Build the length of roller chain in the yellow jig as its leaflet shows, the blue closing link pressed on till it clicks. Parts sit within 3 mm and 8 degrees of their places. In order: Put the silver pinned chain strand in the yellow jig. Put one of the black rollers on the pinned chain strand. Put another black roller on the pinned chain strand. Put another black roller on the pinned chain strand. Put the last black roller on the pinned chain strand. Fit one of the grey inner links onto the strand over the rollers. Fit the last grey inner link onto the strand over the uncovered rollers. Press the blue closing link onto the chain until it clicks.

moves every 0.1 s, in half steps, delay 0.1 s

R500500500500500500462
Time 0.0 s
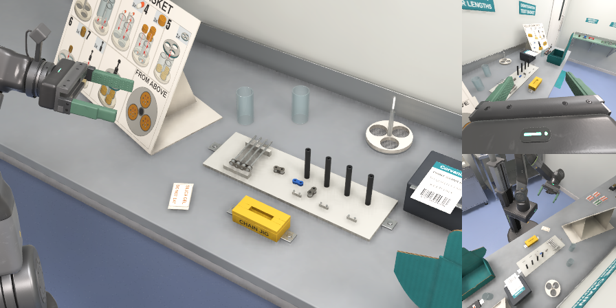C541 R447695508596523483488478403110e399624450

R511500504505508503500
R527502508511522504500
R546504516521538507500
R558504523531550510500
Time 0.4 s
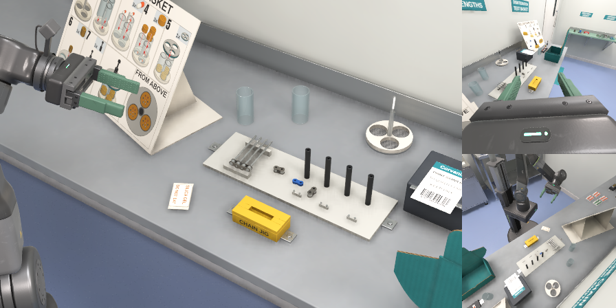C541 R453696510591528470474486405072e400625456

R563506526537554512500
R562506525541554509500
R560506524542554507500
R557506525544554508500
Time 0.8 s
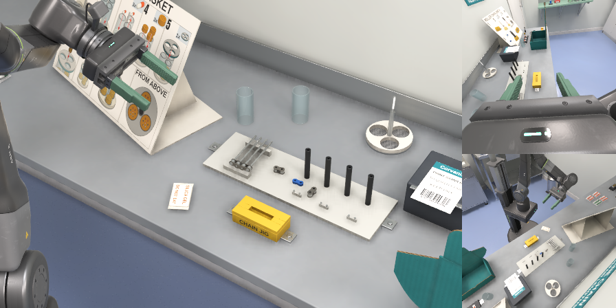C541 R466697516572546448438508422072e405628468

R555508528544554508500
R554510530543554506500
R556516531540556506500
R554524530539556508500
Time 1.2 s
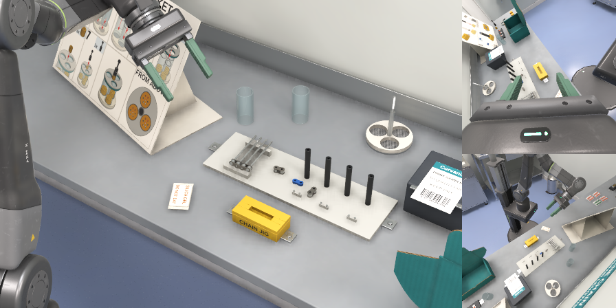C541 R478700522545567441412523459072e414632478

R551536528536558509500
R546550528533558511500
R543566529528560516500
R540582527523562517500
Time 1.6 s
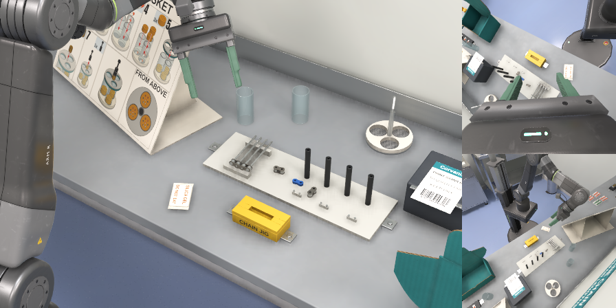C541 R490713530508585448402517512072e428639489

R538594526517560519500
R537598528512556520500
R535594528509544517500
R531592526505532512500
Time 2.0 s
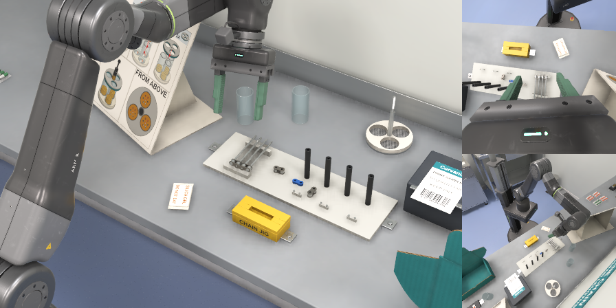C541 R497731535481588456411504546072e445653499

R521576523503518506500
R514558519
R508532511
R503514504500500500500
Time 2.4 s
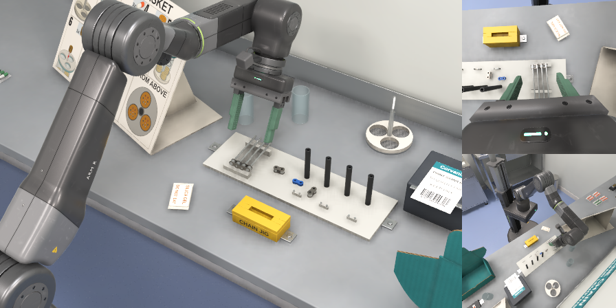C541 R501744540474587459415500553072e452662504

hold
hold
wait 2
R497496498
R495496497
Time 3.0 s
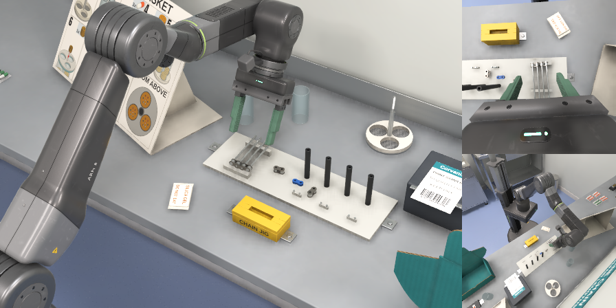C541 R501744540474587459415500553072e452662505

R495496497
hold
hold
R498502499500500500492
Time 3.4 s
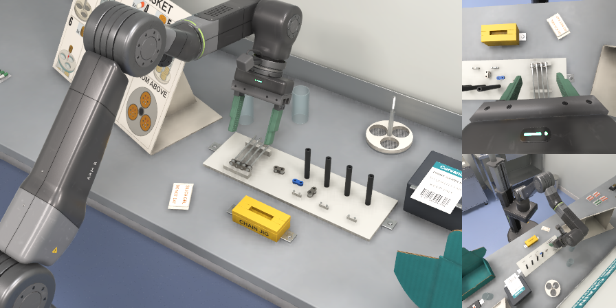C541 R501744540474587459415500553072e452662504

R499520502
R498540503
R498548503501498498500
R499544502
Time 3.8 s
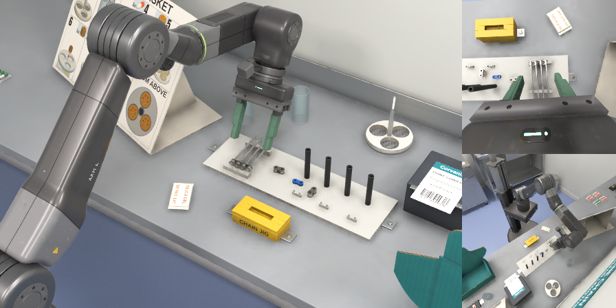C541 R501751540475587458415500553064e453665506

R498536499
R498530499
R498516499
hold
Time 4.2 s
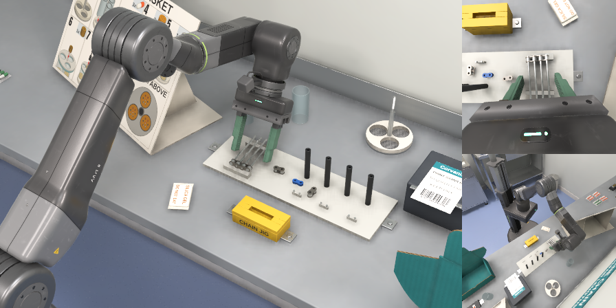C541 R501758541475588459415500552064e454667508

hold
R497498498500500500460
R497498498500500500460
R498498499500500500460
hold
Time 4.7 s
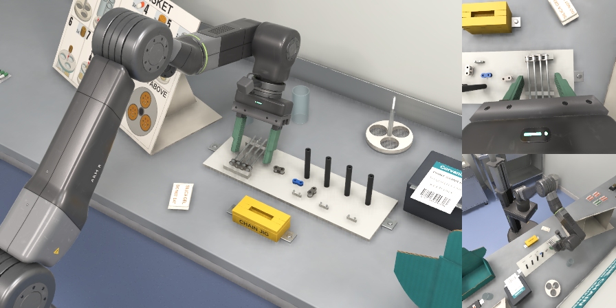C541 R501758541475588459415500552051e454667508

R499498497500500500460
R497498498500500500490
R497498498500500500490
R498498499500500500490
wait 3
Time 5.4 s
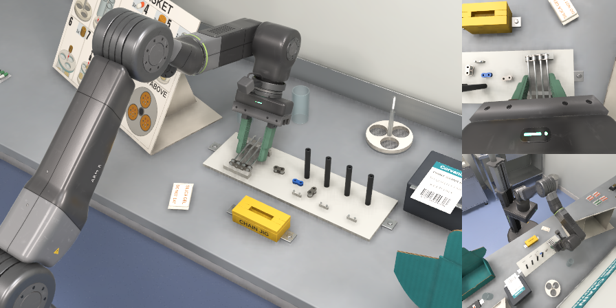C541 R501758541475587459415500552041e454667508

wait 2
R498474492504500497500
R499454481510500494500
R502454460526502482500
R505468441540502474500
R507472435550502468500
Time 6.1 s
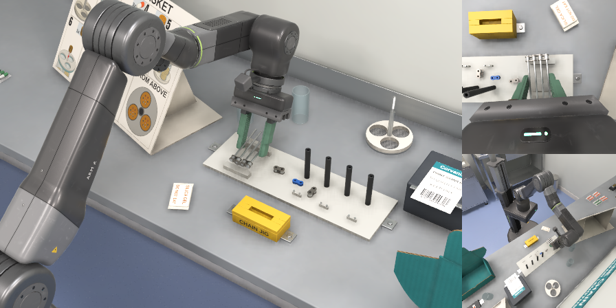C541 R502750533485596475415501553041e448651495

R507474438553502466500
R508476445553502466500
R509474448552502465500
R509472448552504465500
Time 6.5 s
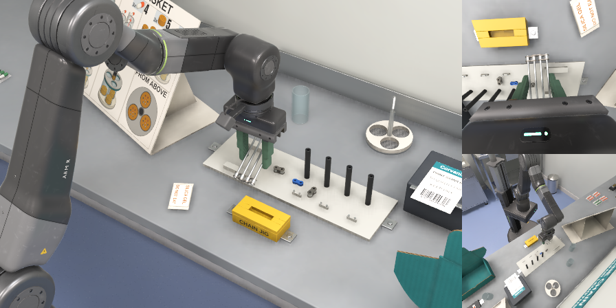C541 R504745521509599513416501555041e435634471

R507470447553504466500
R507470447550502468500
R508470445547502469500
R505472446541502472500
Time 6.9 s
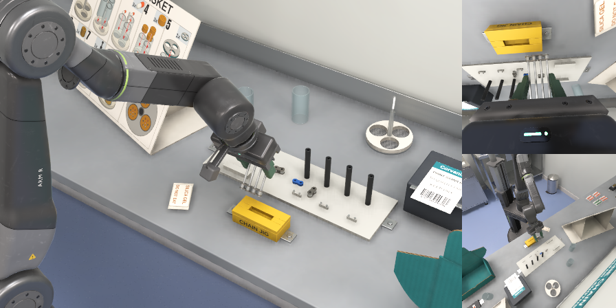C541 R505740511530585544417500556041e425627454

R504474447534502476500
R504488461526500482500
R504506477515500490500
R500514491507500495500
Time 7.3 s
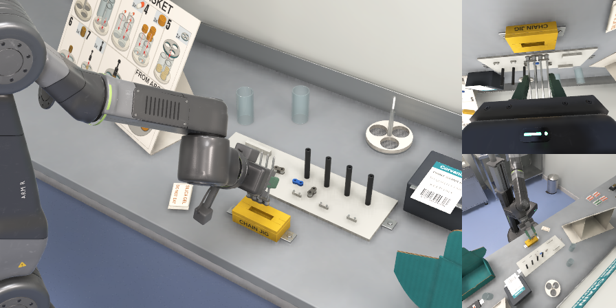C541 R507737500543567561418500558041e424626447

hold
R498500499
hold
hold
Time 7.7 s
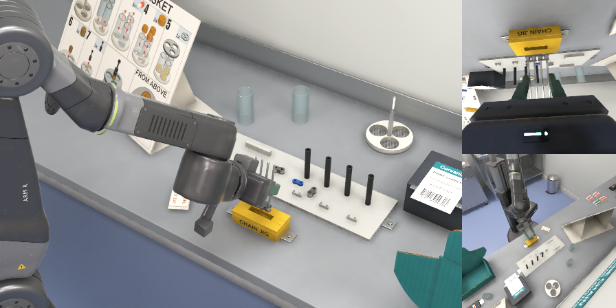C541 R507738500544565562418500558041e425626447

hold
R497500501
R498502503
hold
hold
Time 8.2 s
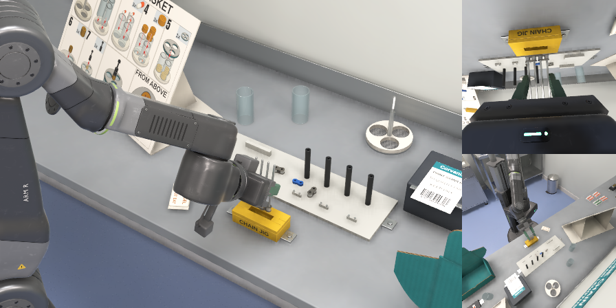C541 R507739500544565562418500558041e425626447

hold
R499512497502498501500
R499524497
R500524500
R497514501
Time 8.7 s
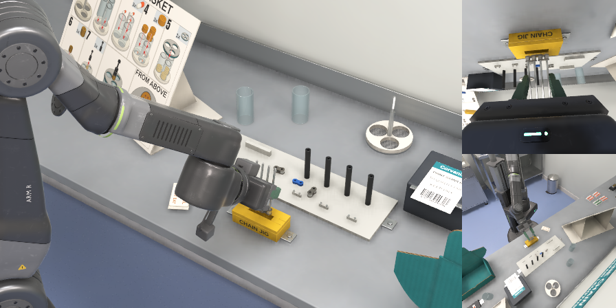C541 R507743500543565563418499557041e429627448

R499506502
R501504503504500497500
R497504501511500492500
R492502493518498487500
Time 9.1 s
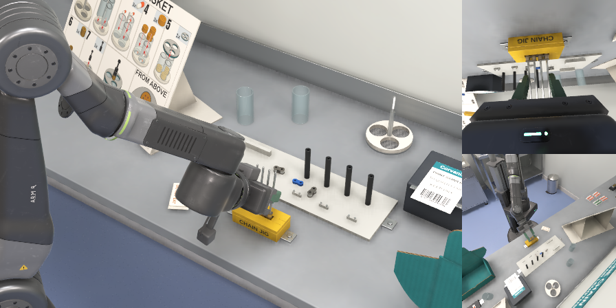C541 R507744500545562565418499557041e432628448

R490502492520498488500
R492504493515498490500
R494504494509498491500
R495502497506500494500
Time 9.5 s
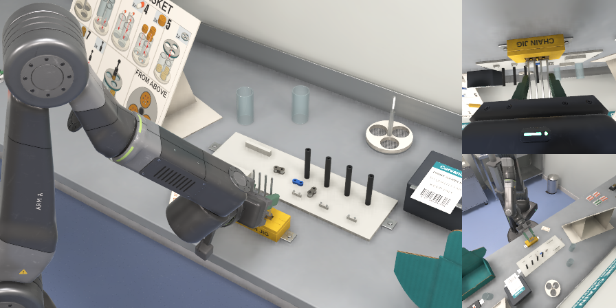C541 R506744499549549572418499557041e439630445

hold
R496500500
hold
hold
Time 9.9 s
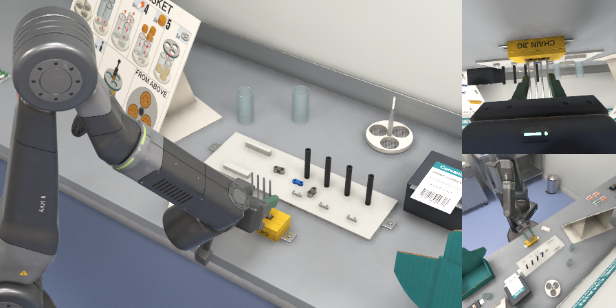C541 R506744499550548572418500557041e439630445

R497500498502498501521
hold
R498500499499500502500
hold
hold
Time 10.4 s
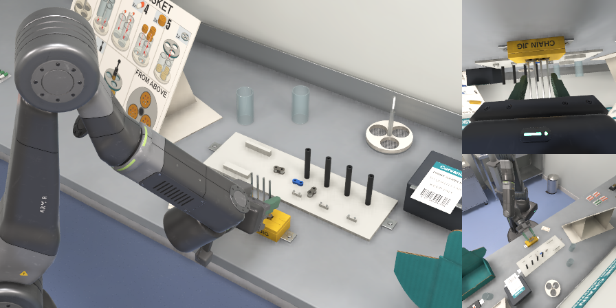C541 R506744498550548572418499557062e440630445

R497500501
hold
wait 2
R482480479
R468460459499498497500
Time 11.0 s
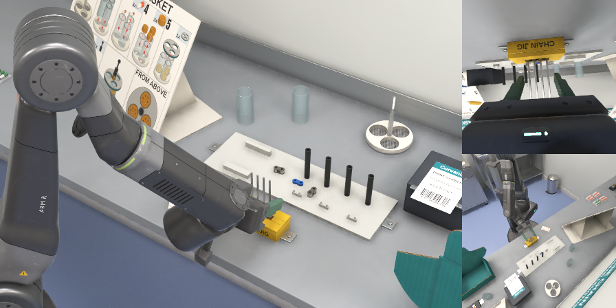C541 R506744498549548572418499557062e437629444

R468440464493486492500
R480434487484472487500
R494434515476460482500
R503442531468452480468
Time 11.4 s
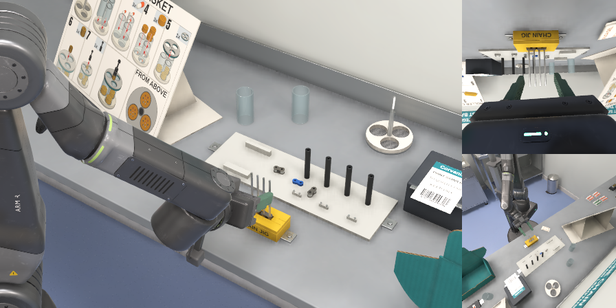C541 R500730493540551576409512540062e420625441

R508454539462448479500
R509462537457450478500
R510472535453454481500
R511478534451458482500
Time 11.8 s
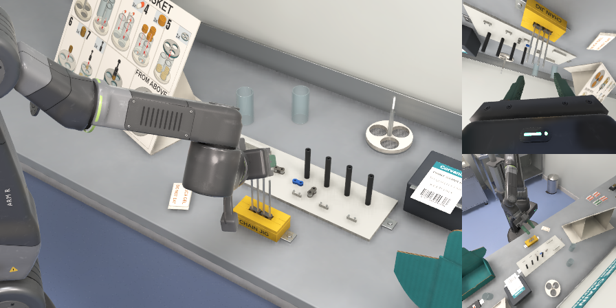C541 R502722500524567571405530504058e416624443

R515486536449462481500
R516492537445464479500
R518498538444468478500
R521500537443472475500
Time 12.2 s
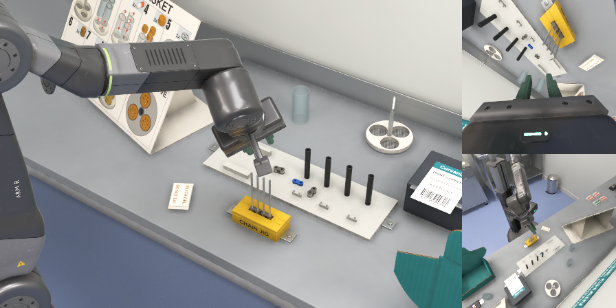C541 R506720508518587546414536464030e420625450

R523504536442476472500
R524506534443478471500
R525508532443480466500
R526512531444482464500
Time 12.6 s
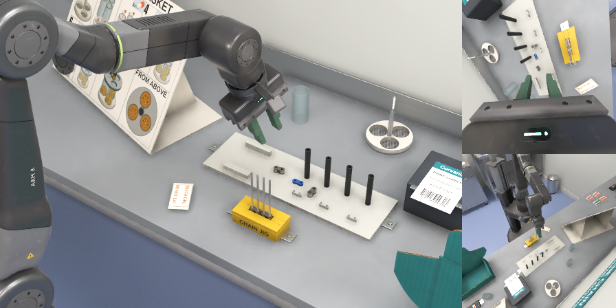C541 R511721516531595511430530436030e424628462

R525518530444482464500
R525524530445482463500
R525534530446480461500
R525540530451478461500
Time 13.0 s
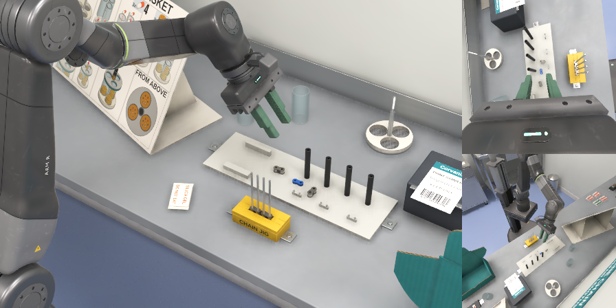C541 R517727523558578477448514416030e430635479

R524544527456478464500
R521546523464482471500
R518546512479490484500
R515540502494496494500
